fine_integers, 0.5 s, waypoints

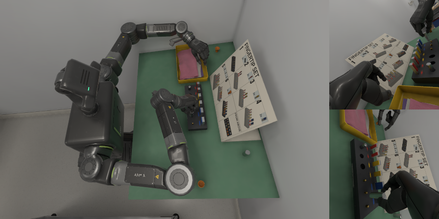R 457 21 111, 27 -32 -91, 79 61 2, 6, tips 16 32 124, 16 59 125, 7 45 62, -10 43 56, -22 41 51. L 570 319 114, 28 -42 -87, -48 72 -50, 14, tips 15 -26 124, 15 -68 126, 6 -43 74, -10 -40 66, -21 -39 60. Base. Camera 394 -324 846, -9 46 -89, 99 -9 -14
45705,2135,11113,12145,24527,-2393,558,1567,3189,12392,1600,5947,12532,684,4545,6248,-1007,4274,5615,-2170,4144,5132,56997,31873,11398,-8394,27749,-7453,1450,1509,-2607,12426,1541,-6789,12595,638,-4324,7416,-1025,-4039,6563,-2148,-3887,5960,0,0,0

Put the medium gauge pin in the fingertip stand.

46647,13680,10114,12539,24339,-2342,0,1701,4469,11999,1781,4737,12126,682,4546,6237,-1053,4226,5655,-2121,4107,5126,56974,31855,11419,-8392,27747,-7447,1530,1502,-2590,12425,1492,-6703,12595,631,-4335,7388,-1036,-4027,6513,-2121,-3898,5967,5,-4,-1
